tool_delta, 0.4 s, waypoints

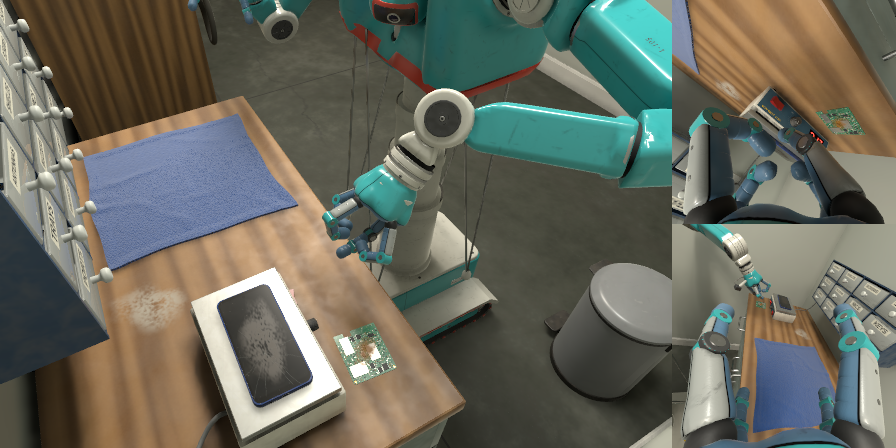R -196 311 861, 17 28 -94, -93 36 -7, 126, tips 0 -73 123, 72 0 123, 0 72 123, -72 0 123. L -1 485 404, -58 75 -31, 66 66 35, 6, tips 0 0 123, 19 0 91, 0 -19 91, -19 0 91. Camera 586, -2 73 68, 100 2 0

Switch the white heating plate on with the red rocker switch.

R500500500 L502492458484500500501t500500500i500500500m500500500r500500500
